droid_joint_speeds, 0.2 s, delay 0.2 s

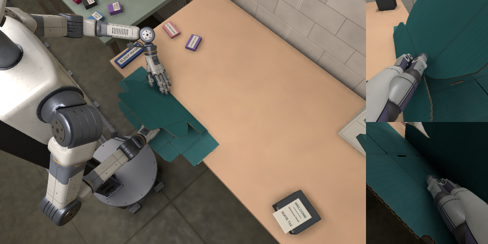R joints -44 6 -11 108 23 -7 -28, 274 -129 753, 34 10 -93, 89 28 36, 30, tips 56 104 74, 27 143 97, 4 153 101, -18 144 98, -40 123 86. L joints 37 24 -63 72 95 -74 -51, 392 37 822, -52 -4 -85, -1 100 -4, 32, tips 55 -104 74, 25 -146 91, 5 -155 100, -18 -145 97, -40 -123 85. Torso joints 815. Camera 140 -618 1933, 20 33 -92, 75 -66 -7

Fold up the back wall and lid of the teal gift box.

[0.00, 0.00, 0.00, 0.00, 0.00, 0.00, 0.00, 0.85, 0.000, 0.000, 0.000, 0.000, 0.000, 0.000, 0.000, 0.000, 0.000, 0.000, 0.000, 0.000, 0.000, 0.000, 0.000, 0.09, -0.03, 0.01, -0.06, 0.00, -0.07, 0.04, 0.70, 0.000, 0.000, 0.000, 0.003, -0.007, -0.010, 0.000, 0.000, 0.000, 0.000, 0.000, 0.000, 0.000, 0.000, 0.000, 0.000]
